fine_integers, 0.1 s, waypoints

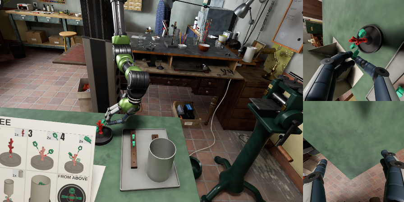R 700 -197 203, 1 0 -100, 95 -31 1, 126, tips 0 -75 146, 12 74 147, -12 74 147. L 548 384 126, 36 -65 -67, -35 57 -74, 0, tips 0 11 145, 12 -10 148, -12 -3 145. Base. Camera 1060 661 631, -82 -16 -56, -25 97 9
69961,-19720,20349,25378,18437,57,12610,0,-7487,14558,1152,7364,14674,-1151,7363,14674,54795,38416,12631,-7183,26113,-11791,29,0,1085,14476,1152,-998,14771,-1151,-310,14523,0,0,0

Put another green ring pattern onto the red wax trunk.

69988,-19758,20323,25366,18426,80,12610,0,-7483,14560,1151,7360,14675,-1152,7360,14675,54491,37908,12535,-7006,26128,-12185,0,0,785,14376,1151,-198,14371,-1152,-302,14526,4,-20,-5
